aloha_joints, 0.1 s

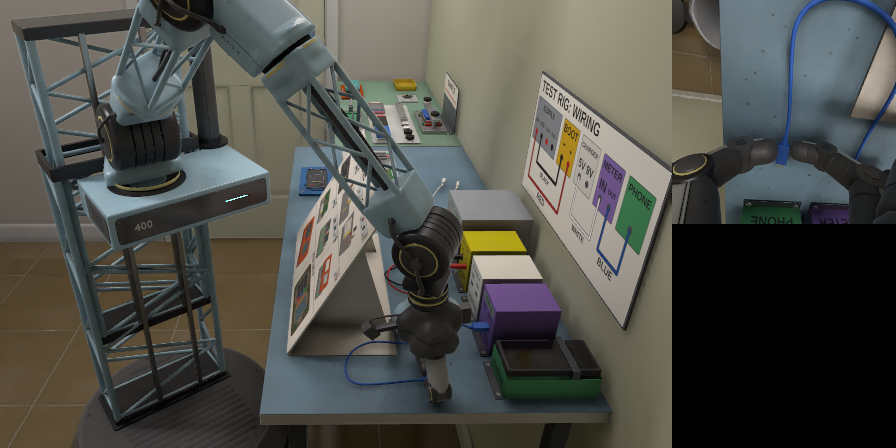R joints 4 45 24 102 -17 36 -122, 714 200 4, 0 12 -99, -87 49 6, 11, tips 0 -19 157, 30 125 157, 0 16 160, -30 124 158. Torso joints 492. Base. Camera 1171 -338 683, -70 53 -49, 60 80 1
[0.062, 0.780, 0.423, 1.773, -0.298, 0.624, -2.135, 0.08, 0.000, -0.019, 0.157, 0.030, 0.125, 0.157, 0.000, 0.016, 0.160, -0.030, 0.124, 0.158, 0.492, 0.000, 0.000, 0.000]

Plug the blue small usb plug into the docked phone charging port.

[0.062, 0.782, 0.423, 1.772, -0.298, 0.625, -2.137, 0.06, 0.000, -0.017, 0.158, 0.030, 0.125, 0.157, 0.000, 0.013, 0.160, -0.030, 0.125, 0.157, 0.492, 0.000, 0.000, 0.000]
